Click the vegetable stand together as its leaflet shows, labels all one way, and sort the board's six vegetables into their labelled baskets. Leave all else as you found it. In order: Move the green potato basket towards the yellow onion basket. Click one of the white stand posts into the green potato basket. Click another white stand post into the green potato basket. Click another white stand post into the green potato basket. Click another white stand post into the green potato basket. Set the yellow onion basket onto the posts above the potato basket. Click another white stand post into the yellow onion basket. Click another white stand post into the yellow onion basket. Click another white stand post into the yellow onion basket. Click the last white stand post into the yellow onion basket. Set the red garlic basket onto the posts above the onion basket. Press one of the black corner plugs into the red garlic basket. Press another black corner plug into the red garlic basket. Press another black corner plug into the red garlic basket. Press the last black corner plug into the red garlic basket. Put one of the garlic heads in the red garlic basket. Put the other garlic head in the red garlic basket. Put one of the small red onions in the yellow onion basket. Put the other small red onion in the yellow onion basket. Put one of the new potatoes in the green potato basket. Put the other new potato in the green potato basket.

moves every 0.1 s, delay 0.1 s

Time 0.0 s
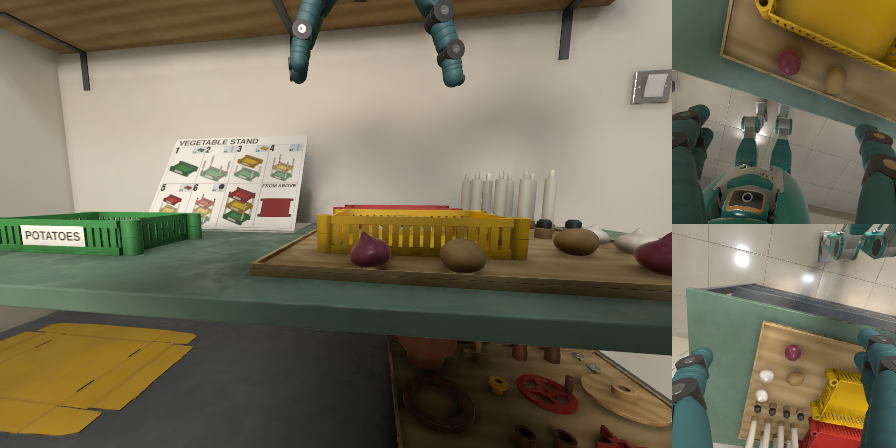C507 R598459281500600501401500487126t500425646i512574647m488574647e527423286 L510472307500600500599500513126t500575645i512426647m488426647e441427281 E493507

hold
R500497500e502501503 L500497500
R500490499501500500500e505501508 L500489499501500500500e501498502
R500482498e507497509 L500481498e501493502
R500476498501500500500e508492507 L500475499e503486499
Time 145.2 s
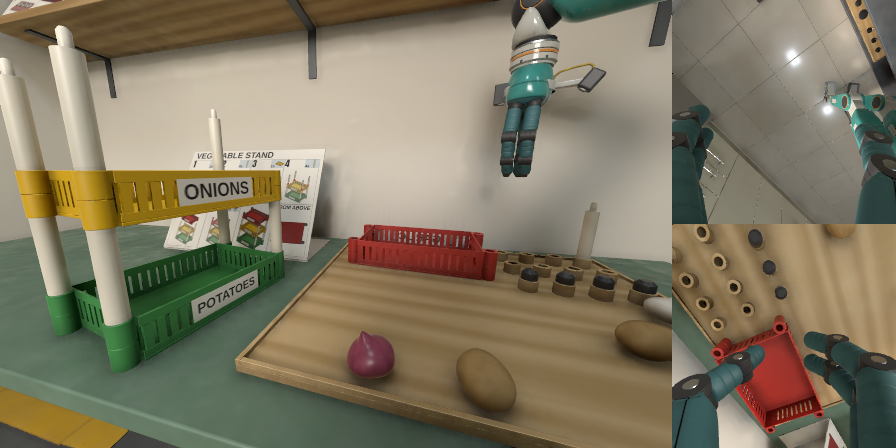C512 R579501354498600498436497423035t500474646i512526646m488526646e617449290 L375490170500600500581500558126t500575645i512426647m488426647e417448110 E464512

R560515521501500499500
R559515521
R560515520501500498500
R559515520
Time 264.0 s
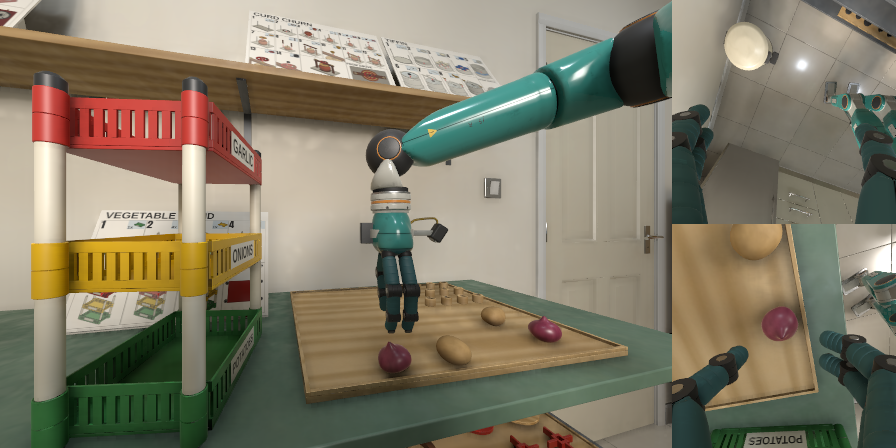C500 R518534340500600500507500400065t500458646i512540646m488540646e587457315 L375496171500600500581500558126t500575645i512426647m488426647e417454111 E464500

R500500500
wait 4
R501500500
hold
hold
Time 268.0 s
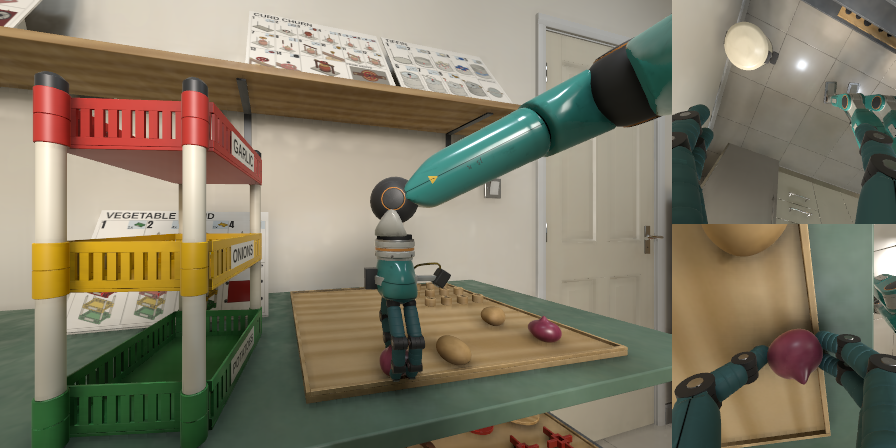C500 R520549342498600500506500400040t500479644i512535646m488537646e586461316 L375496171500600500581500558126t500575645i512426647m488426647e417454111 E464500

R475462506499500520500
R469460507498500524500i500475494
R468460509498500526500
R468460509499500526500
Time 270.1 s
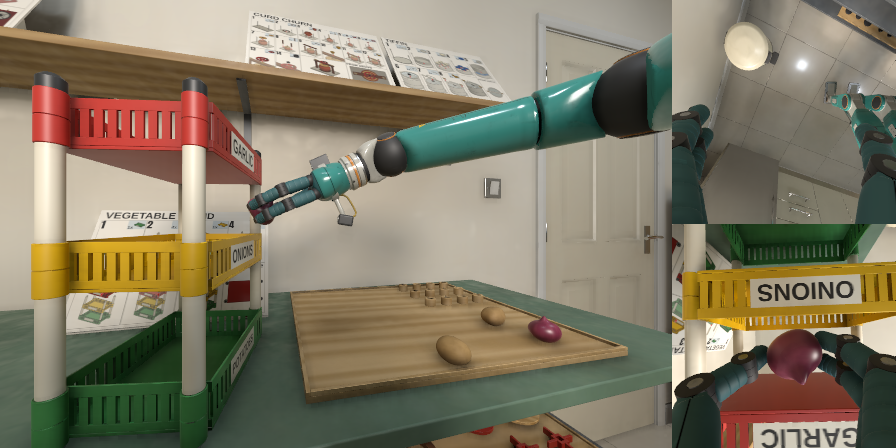C500 R463496351408539494507500400039t500479645i512534646m488537646e583467319 L375496171500600500581500558126t500575645i512426647m488426647e417454111 E464500

R468504499500500502500
R471508501
R475512502
R481513502501500497500
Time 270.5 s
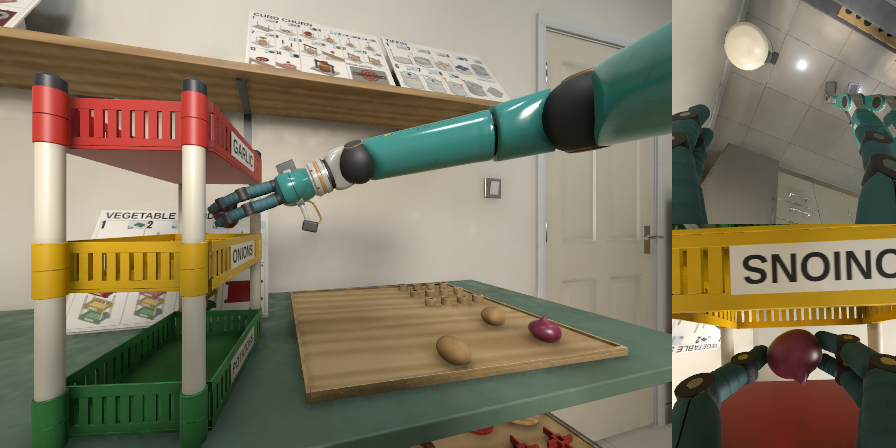C500 R450499351408538493507500400039t500479645i512534646m488537646e571470322 L375496171500600500581500558126t500575645i512426647m488426647e417454111 E464500

R485514501501500494500
R486512502501500493500
R487513502500501492500
R489512503500501491500
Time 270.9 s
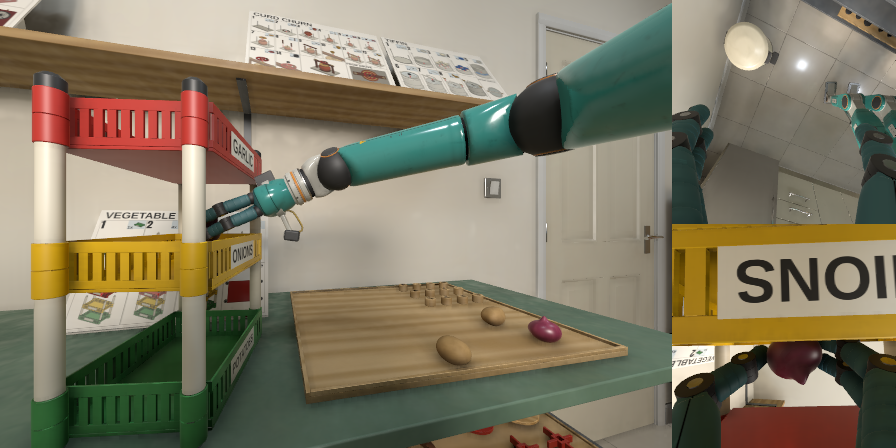C500 R444504352411545494508500400039t500479645i512534646m488537646e562468323 L375496171500600500581500558126t500575645i512426647m488426647e417454111 E464500

R491510502501500491500
R492509501501500492500
R493508501501500493500
R493508501500500494500
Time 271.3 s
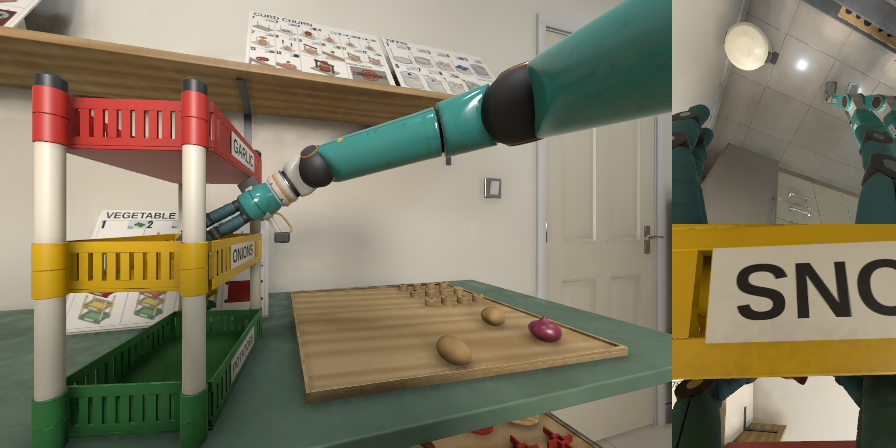C500 R440510353418557494507500400039t500479645i512534646m488537646e555465323 L375496171500600500581500558126t500575645i512426647m488426647e417454111 E464500

R494507500500500494500
R497505500
R499501500
hold
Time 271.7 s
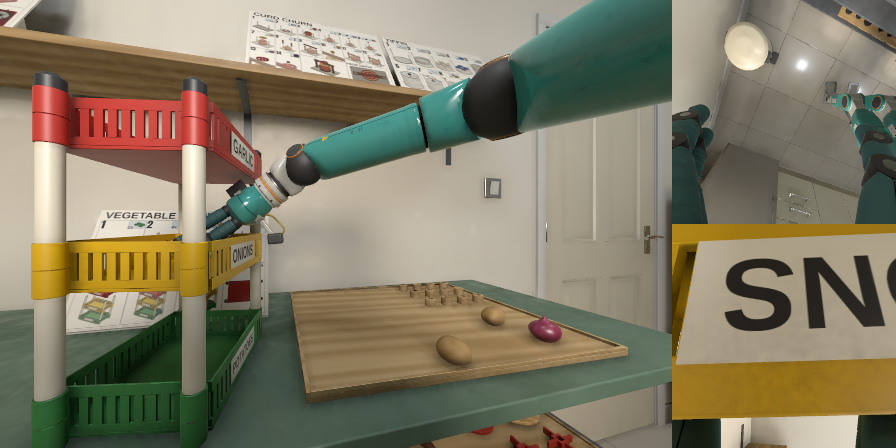C500 R438512353421561494507500400039t500479645i512534646m488537646e551464323 L375496171500600500581500558126t500575645i512426647m488426647e417454111 E464500

hold
Rt500519493i500481496m500481497
Rt500506498i500493499m500494499
Rt500499500i500501500m500501500
Rt500498500i500502500m500502500
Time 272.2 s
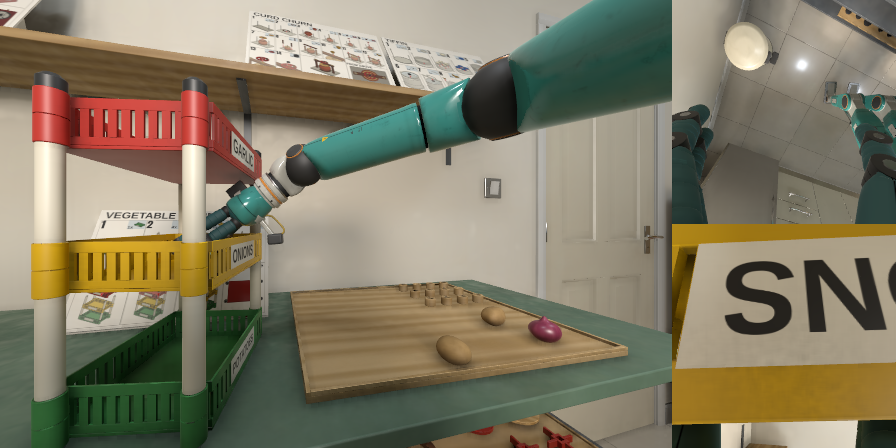C500 R438512352421561494507500400041t500478645i512534646m488537646e551464323 L375496171500600500581500558126t500575645i512426647m488426647e417454111 E464500

Rt500498500i500503500m500503500
Rt500497500i500504500m500504500
Rt500482500i500511500m500510500
Ri500510500m500507500
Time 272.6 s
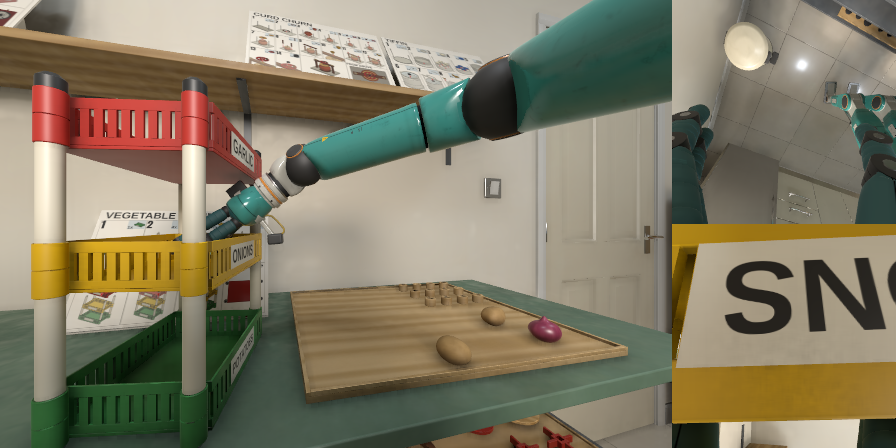C500 R438512352421561494507500400053t500471645i512540647m488542646e551464323 L375496171500600500581500558126t500575645i512426647m488426647e417454111 E464500

Rt500487500i500504500m500502500
Ri500497500m500497500
Ri500495500m500494500
hold
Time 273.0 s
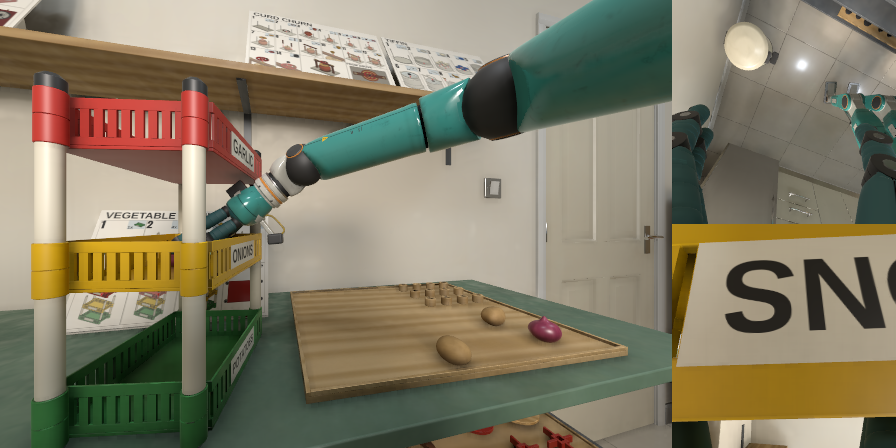C500 R438512353421561494507500400068t500459645i512543647m488543646e551464323 L375496171500600500581500558126t500575645i512426647m488426647e417454111 E464500

hold
hold
R500499500i500499500
R504495500500501503500
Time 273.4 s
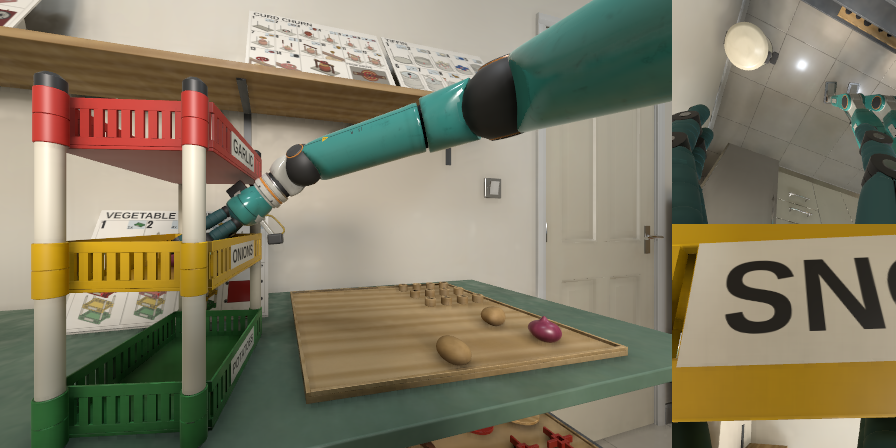C500 R438512352421561494507500400065t500459645i512541647m488541646e551464323 L375496171500600500581500558126t500575645i512426647m488426647e417454111 E464500

R508490500500501507500
R511488499499500510500
R512486497499499512500
R515484497499500512500
